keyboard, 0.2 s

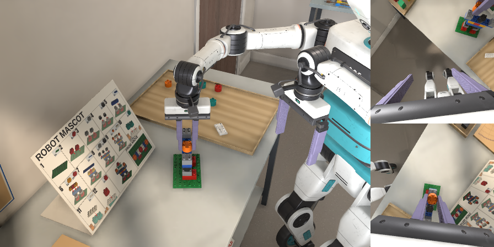R 3 824 918, 0 100 1, -100 0 -3, 30. L 297 724 810, 0 100 0, -42 0 91, 128. Base. Camera 1001, 0 63 78, 100 0 0

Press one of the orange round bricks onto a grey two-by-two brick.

R> f13 s2 e1 x30
